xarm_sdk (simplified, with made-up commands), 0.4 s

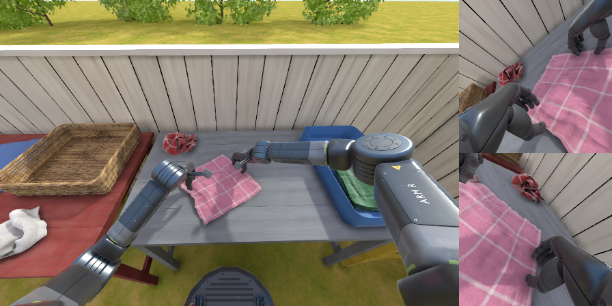R 570 -47 796, 3 2 -100, 82 57 3, 35, tips 14 22 124, 21 72 126, 4 72 125, -12 73 121, -28 75 109. L 455 158 844, 1 0 -100, -100 -6 -1, 36, tips 15 -21 124, 21 -72 126, 4 -73 125, -13 -73 122, -28 -74 109. Base. Head 0 43. Camera 95 0 1383, 70 0 -71, 0 -100 0
right.set_servo_cartesian([570.3, -46.8, 795.9, 178.1, 0.0, 124.9])
right.set_gripper_position(310)
right.move_thumb(14.5, 22.4, 124.4)
right.move_index(21.1, 72.4, 125.5)
right.move_middle(3.8, 72.4, 125.0)
right.move_ring(-12.5, 72.9, 121.4)
right.move_little(-27.8, 74.7, 109.5)
left.set_servo_cartesian([455.3, 157.9, 844.1, -179.7, 0.0, -86.5])
left.set_gripper_position(320)
left.move_thumb(15.1, -21.3, 124.4)
left.move_index(21.1, -72.3, 125.6)
left.move_middle(4.0, -72.6, 125.4)
left.move_ring(-12.8, -72.6, 121.6)
left.move_little(-27.6, -74.3, 108.9)
base.move(0.0, 0.0, 0.0)
head.move(0.0, 43.0)

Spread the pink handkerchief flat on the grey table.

right.set_servo_cartesian([570.3, -47.3, 793.6, 177.9, 0.0, 124.9])
right.set_gripper_position(316)
right.move_thumb(15.5, 21.4, 124.4)
right.move_index(21.0, 71.8, 125.6)
right.move_middle(3.8, 72.5, 125.0)
right.move_ring(-12.4, 73.0, 121.4)
right.move_little(-27.7, 74.9, 109.5)
left.set_servo_cartesian([452.4, 136.1, 834.7, -178.7, 0.1, -71.3])
left.move_thumb(15.3, -21.2, 124.4)
left.move_index(21.1, -72.4, 125.6)
left.move_middle(4.1, -72.6, 125.3)
left.move_little(-27.6, -74.5, 108.9)
base.move(0.0, 0.1, 0.0)
